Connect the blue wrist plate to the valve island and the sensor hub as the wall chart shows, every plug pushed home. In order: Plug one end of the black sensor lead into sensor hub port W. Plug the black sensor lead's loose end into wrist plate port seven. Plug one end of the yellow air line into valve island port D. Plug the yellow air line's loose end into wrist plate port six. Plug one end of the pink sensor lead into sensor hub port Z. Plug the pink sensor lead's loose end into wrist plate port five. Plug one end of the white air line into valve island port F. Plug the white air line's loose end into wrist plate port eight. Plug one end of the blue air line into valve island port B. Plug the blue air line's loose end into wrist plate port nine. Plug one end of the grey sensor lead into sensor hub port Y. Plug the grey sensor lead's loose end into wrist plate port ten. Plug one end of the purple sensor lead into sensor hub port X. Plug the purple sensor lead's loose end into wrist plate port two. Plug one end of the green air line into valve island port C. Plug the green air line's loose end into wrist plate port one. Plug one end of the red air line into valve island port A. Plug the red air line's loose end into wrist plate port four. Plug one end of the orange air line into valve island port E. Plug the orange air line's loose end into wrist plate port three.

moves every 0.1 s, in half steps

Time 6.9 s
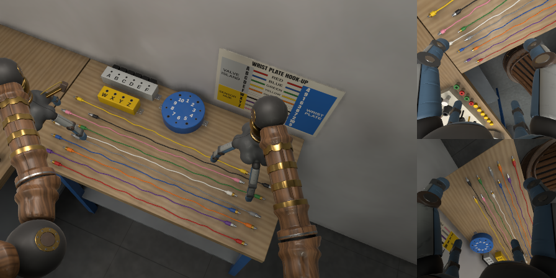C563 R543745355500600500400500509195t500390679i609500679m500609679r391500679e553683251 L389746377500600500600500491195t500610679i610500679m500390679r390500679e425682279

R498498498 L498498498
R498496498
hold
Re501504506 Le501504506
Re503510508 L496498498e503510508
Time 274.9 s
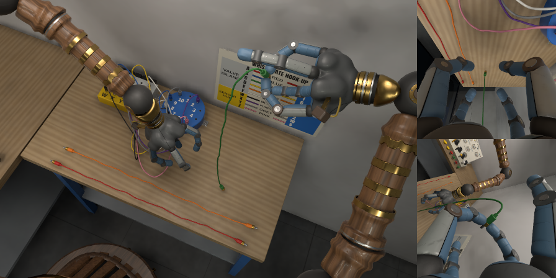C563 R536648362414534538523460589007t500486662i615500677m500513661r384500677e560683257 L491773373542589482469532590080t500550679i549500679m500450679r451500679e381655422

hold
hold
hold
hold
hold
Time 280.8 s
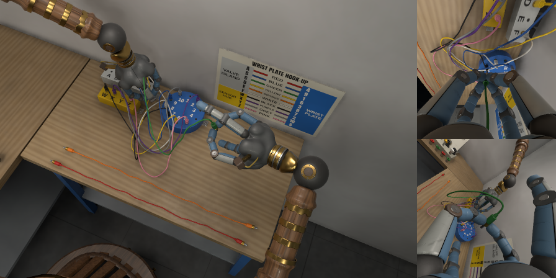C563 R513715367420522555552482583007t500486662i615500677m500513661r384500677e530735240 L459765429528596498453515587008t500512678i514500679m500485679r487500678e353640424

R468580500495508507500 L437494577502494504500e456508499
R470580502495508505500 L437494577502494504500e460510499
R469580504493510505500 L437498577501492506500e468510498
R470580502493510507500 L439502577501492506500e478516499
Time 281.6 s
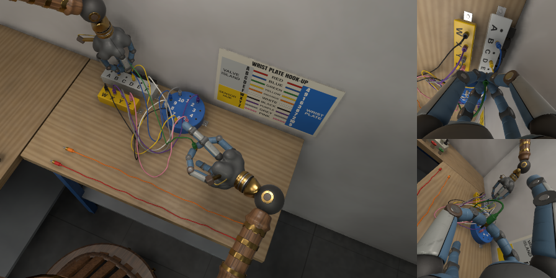C563 R500752369426518565565495576007t500486662i615500677m500513661r384500677e500756236 L434774463518598502440509580008t500512678i514500679m500485679r487500678e341646424

R476566501495508505500 L477564538503488510500
R480550502496504504500t500509493m499488492e468512502 L485556522503490508500e538536504
R486536498496502502500e486504500 L493540511503492506500
R492522497498502502500e490502501 L497524506504494504500
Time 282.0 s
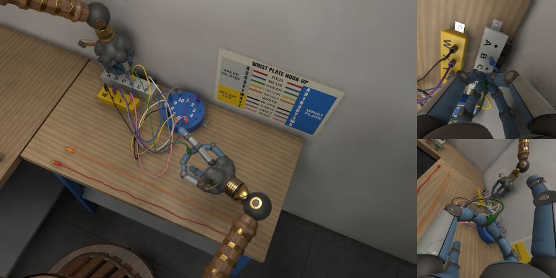C563 R496762370428517567568499573007t500486662i615500677m500513661r384500677e489760237 L430785469512599503434506575008t500512678i514500679m500485679r487500678e346654425

R496510496 L500510500
R498502496
R498498496498500498500
hold
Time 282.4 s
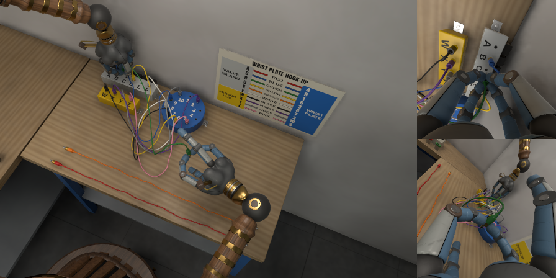C563 R496763370428518567568500573007t500486662i615500677m500513661r384500677e487760237 L430786469512599504434505575008t500512678i514500679m500485679r487500678e347655425

R500498498500500500500
hold
hold
hold
R501500494
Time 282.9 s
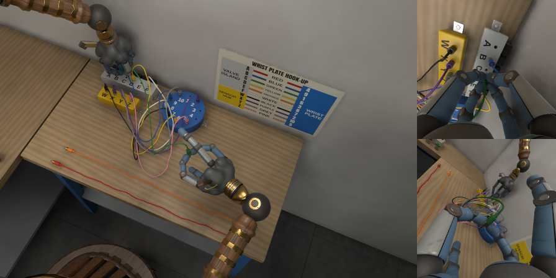C563 R496763370428518567568500573007t500486662i615500677m500513661r384500677e488760237 L430786469512599504434504575008t500512678i514500679m500485679r487500678e347655425

R501500492 L502498496
R501500494
hold
hold
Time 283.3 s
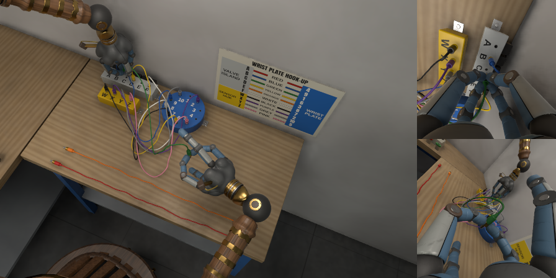C563 R496763370428518567568500573007t500486662i615500677m500513661r384500677e487760236 L431786469512599504434504575008t500512678i514500679m500485679r487500678e348655425

L496508498500504502500e500522498
Re508498501 L494518497500508502500e498536498
L498518498e498536498
L500512496e498528498
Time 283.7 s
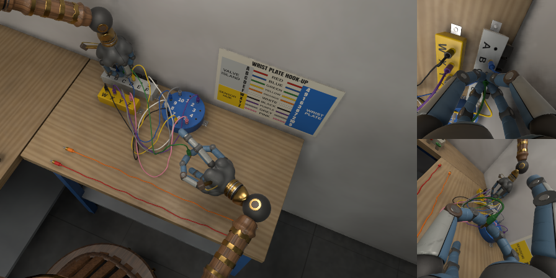C563 R496763370428518567568500573007t500486662i615500677m500513661r384500677e487760236 L430789469511599504437504577008t500512678i514500679m500485679r487500678e347660424

L502508496e504520498
L504508498e510516499
L502506500e508514499
L500506500e504514498
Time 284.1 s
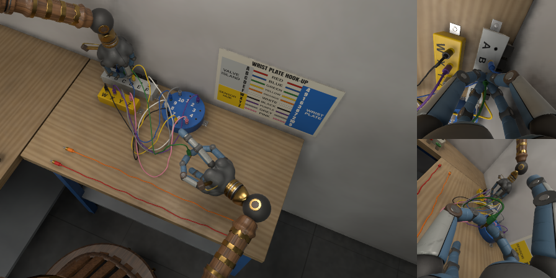C563 R496763370428518567568500573007t500486662i615500677m500513661r384500677e488760237 L431791469511599504437504577008t500512678i514500679m500485678r487500678e347662424

L500506502
hold
hold
L502510502
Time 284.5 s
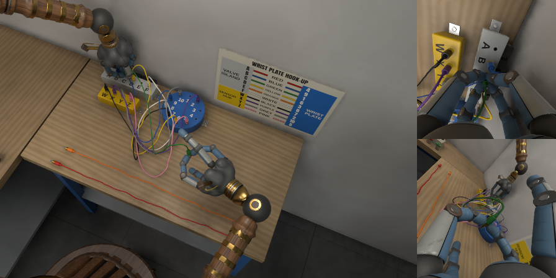C563 R496763370428518567568500573007t500486662i615500677m500513661r384500677e488760237 L431791470511599504437504577007t500512678i514500679m500485678r487500678e347663424

L502514502
L502516500
L500520500500500500500
L500522500
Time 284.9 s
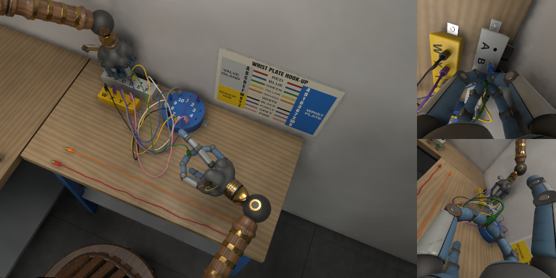C563 R496763369428518567568500573007t500486662i615500677m500513661r384500677e488760237 L431792470511599505437503577007t500512678i514500678m500485678r487500678e347664424

L500522500
L500510498
L500506498
Rm501487491
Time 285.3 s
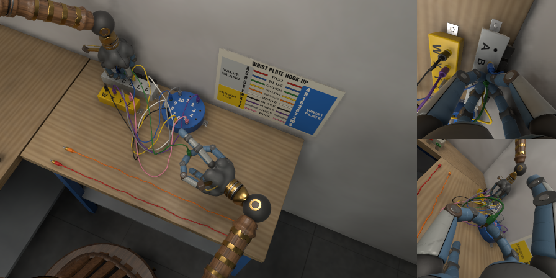C563 R496763370428518567568500573007t500486662i615500677m500513661r384500677e488760237 L431793470510599505437503577007t500512678i514500678m500485678r487500678e347665424

L500506498
hold
hold
L500502498t500488493i481499489m500519489r519500488
L500500498t500496496i492499494m500509494r508500494
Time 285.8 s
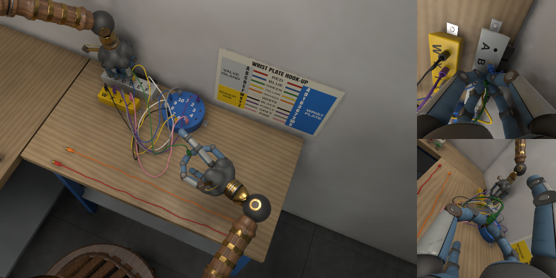C563 R496763370428518567568500573007t500486662i615500677m501512661r384500677e488760237 L431793470510599505437503577008t500513678i514501678m500485678r487500679e347664424

Lt500506500i504499499m500497499r496500499
Lt500509501i508499501m500493501r492500501
L500498500t500509501i508499501m500492501r492499501
L500494500t500508502r492499502
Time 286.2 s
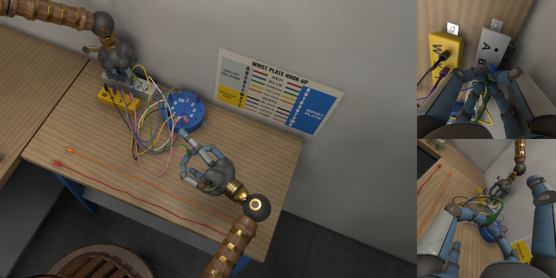C563 R496763370428518567568500573007t500486662i615500677m501512661r384500677e488761236 L431793469511599505437503577017t500518677i519500678m500481678r483500678e347664424

L498484502t500507502i502500500m500498500r492500501
L496470502r492501502
L494452501t500503501r497501501e494468501
L495434495498496500500t500498499i497500498m500503498r501502499e490454501
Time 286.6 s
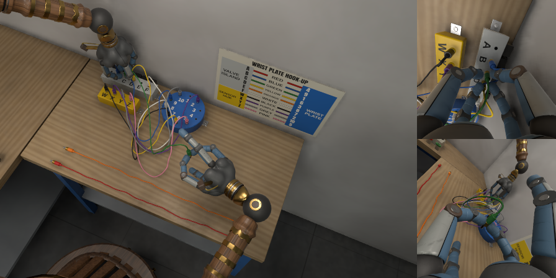C563 R496763370428518567568500573007t500486662i615500677m501512661r384500677e488760236 L430788469511599505437503578027t500524679i522500678m500478678r478498678e345660424

L501418478496488500500t500500499i500500499m500500499r500502499e488446501
L505408460494482501500t500505500i506500500m500494500r494501500e490440499
L506404452492478501500t500508501i511500502m500490502r489500502e492436497
L511408445492478501500t500507501m500491502e491436493
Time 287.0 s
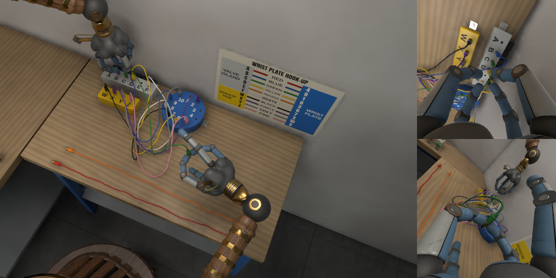C563 R496763370428518567568500573007t500486662i615500677m501512661r384500677e487760237 L431769462510599503428506569035t500528679i527500678m500473678r474500678e341645424

L519414440492476501500m500495501e503444494
L526426431490476501500r498500500e509448493
L537440424490476501500e521454494
L546456417492476501500e532468498
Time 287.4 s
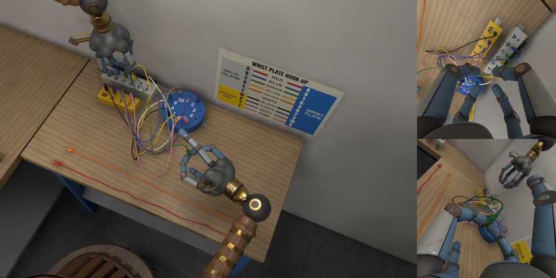C563 R496763370428518567568500573007t500486662i615500677m501512661r384500677e488761236 L436753447510600499416509554044t500532679i532500679m500469679r469500679e342631422

Rm499488491 L552470414492476501500e540480501
L557480412492478499500e546488501
L559484412492478499500e552488500
L557486412492478501500e559488499
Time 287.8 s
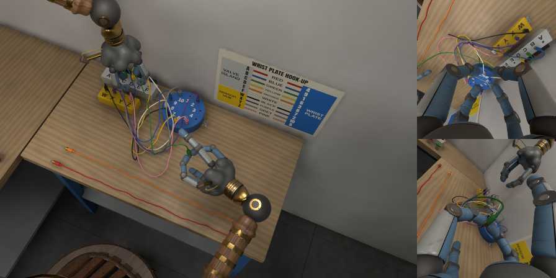C563 R496763370428518567568500573007t500486662i615500677m500512661r384500677e488760236 L447748431510599496409511539044t500532679i532500679m500469679r468500679e351626421

L557488412492480501500e559492499
L557488412494480499500e559494497
L557488412494478499500e561496495
L554488414492478499500e559500495
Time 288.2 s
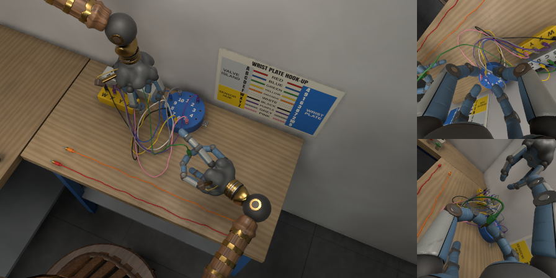C563 R496763370428518567568500573007t500486662i615500677m500512661r384500677e488761236 L462745409511599493403512520044t500532679i532500679m500469679r468500679e364622420

L556488414492480499500e565498492
L556490414494480499500e568500490
L560492416494482499500e570506488
L564496419494486499500e574510487
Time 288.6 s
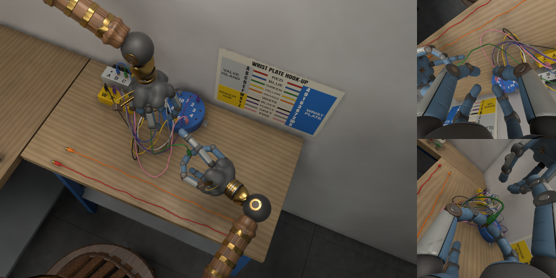C563 R496763370428518567568500573007t500486662i615500677m500512661r384500677e488761236 L473744392512599490401512506044t500532679i532500679m500469679r468500679e379621418

L567500423496488500500e579514483
L567506429498490500500e579518481
L559508443498494500500e569520482
L548506455e554520484
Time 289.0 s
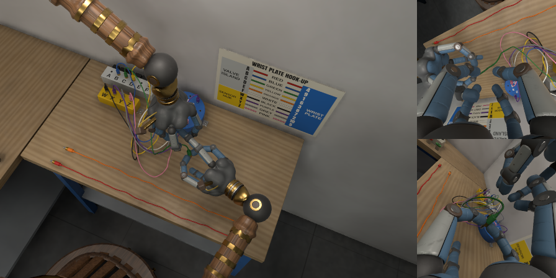C563 R497763369428518567568500573007t500486662i615500677m500512661r384500677e488760237 L490745375512599489401512496044t500532679i532500679m500469679r468500679e396623413

L532504472e538518488
L518502482e523512493
L507500491
hold
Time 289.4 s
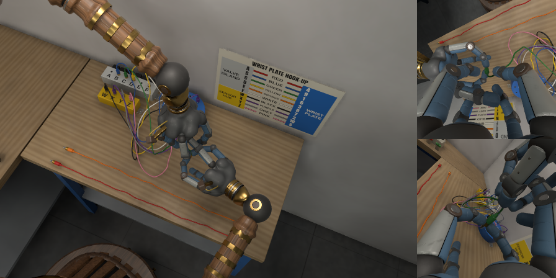C563 R497763369428518567568500573007t500486662i615500677m500512661r384500677e488761236 L496746370512599488401512496044t500532679i532500679m500469679r468500679e402625411

hold
hold
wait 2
L496500502
hold
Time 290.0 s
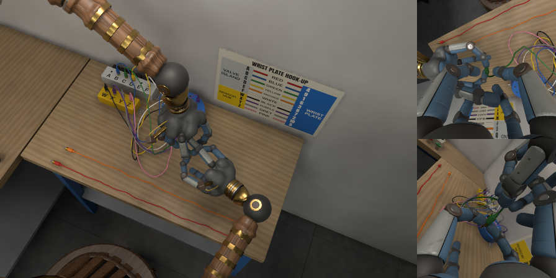C563 R497763369428517567568500573007t500486662i615500677m500512661r384500677e488761236 L496746370513599488401512496044t500532679i532500679m500469679r468500679e402625411

hold
hold
L500520498498500498500
L502540496t500496500i497500500m500503500r503500500
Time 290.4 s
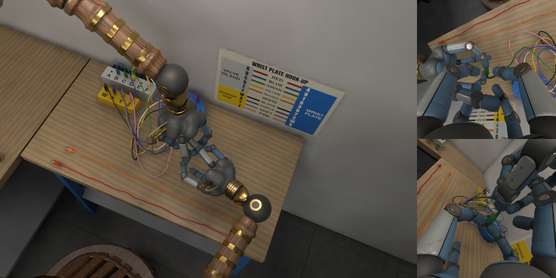C563 R497763369428518567568500573007t500486662i615500677m500512661r384500677e488761236 L496749370513598487401513496044t500532679i532500679m500469679r469500679e402627411

L503544494496500498500t500494500i494500500m500505500r505500500e509536505
L501534494496500496500t500494500m500505500r505500500
L498524496t500495500i495500500m500505500r506500500
L498514498t500495498i493500497m500507497r507500497
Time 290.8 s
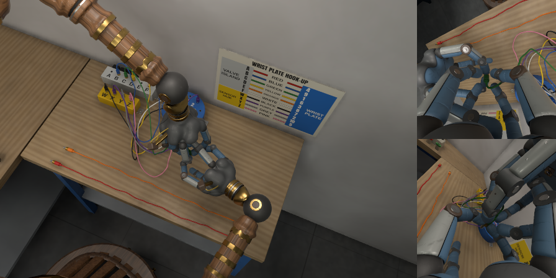C563 R497763370428518567568500573007t500486662i615500677m500512661r384500677e488760236 L497756369515598486401514496030t500524679i525500679m500475679r475500679e403633412

Lt500499500i498500500m500502500r502500500
hold
Lt500499501i499500501m500500501r500500501
Lt500495500i495500500m500504500r505500500
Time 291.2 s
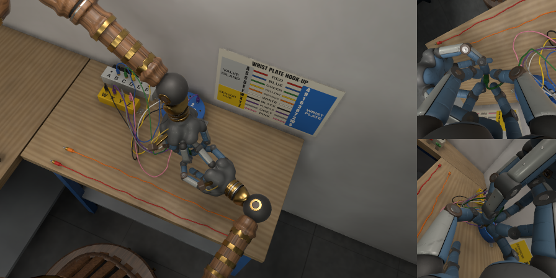C563 R497763369428517567568500573007t500486662i615500677m500512661r384500677e488760236 L497757369515598486401515496026t500523679i523500679m500477679r477500679e403633412

Lt500494500i494500500m500505500
Lt500494500i494500500m500505500r505500500
Lt500494500i494500500m500506500r505500500
Lt500494500i493500500m500506500r505500500
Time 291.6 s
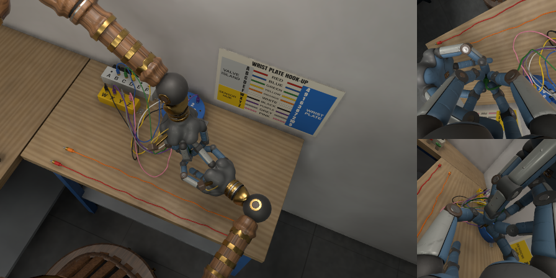C563 R497763370428518567568500573007t500486662i615500677m499512661r384500677e487760237 L497757369515598486401515496015t500516680i518500680m500481680r482500679e403633412

Lt500499500i493500499m500506500r506500500
Rm502487491 Li492501498m500507499r506500499
Lt500497498i495501497m500504498r502500499
Lt500490495i487500492m500511493r510500494
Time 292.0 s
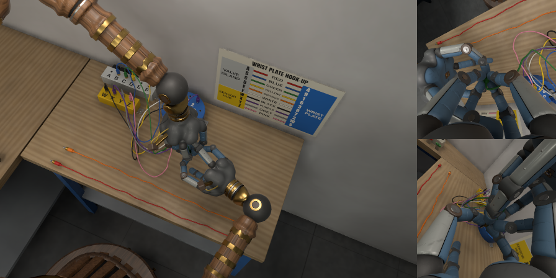C563 R497763370428517567568500573007t500486662i615500677m499512661r384500677e487760237 L497756369515598486401515496010t500515680i515500681m500485680r486501680e403633412

Lt500485492i479500487m500519488r518499489
Lt500482490i474500484m500524485r523499486
Lr522500486
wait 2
Rt500504497m501493495
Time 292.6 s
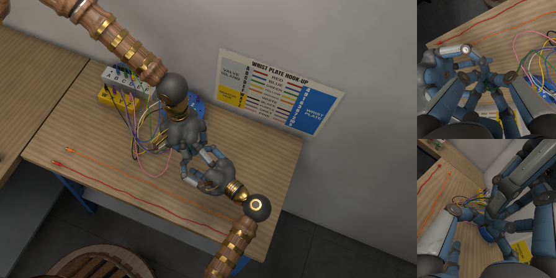C563 R497763370428517567568500573007t500486662i615500677m499513661r384500677e488760237 L497757369515598486401514496007t500513679i514499680m500486679r487500679e403633412

Rt500499500m500499500
Rm500501500
Rt500499500m500501500
Rt500498499m500502499
Rt500497499m500502499 Lt500488493i481501489m501517490r515500491
